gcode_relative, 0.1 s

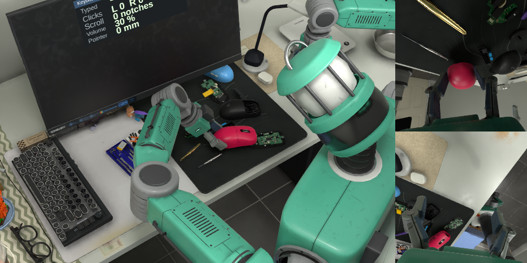R 325 -468 892, 0 0 -100, -99 14 0, 116. L 448 -180 805, -44 -42 -79, 69 -73 1, 54. Base. Camera -86 709 2050, 37 -53 -76, -83 -56 -1

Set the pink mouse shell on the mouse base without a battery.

T2 G91 G1 X-14.8 Y-13.9 Z-3.1 A0.0 B0.0 C0.0 S49.0
